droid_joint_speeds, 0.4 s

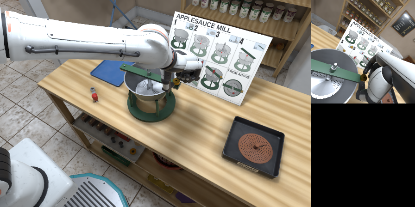R joints 24 11 104 14 35 -45, 654 -195 181, 3 -1 -100, 100 -9 3, 15, tips 24 41 154, 24 93 157, 9 61 105, -14 57 93, -30 55 84. Torso joints 462. Base. Camera 212 -464 729, 46 40 -79, 62 -79 -3

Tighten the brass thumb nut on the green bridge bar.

[0.20, 0.27, -0.35, 0.41, 0.81, -1.63, 0.89, 0.000, 0.000, 0.000, 0.000, 0.000, 0.000, 0.000, 0.000, 0.000, 0.000, 0.000, 0.000, 0.000, 0.000, 0.000, 0.000, 0.000, 0.000, 0.000]
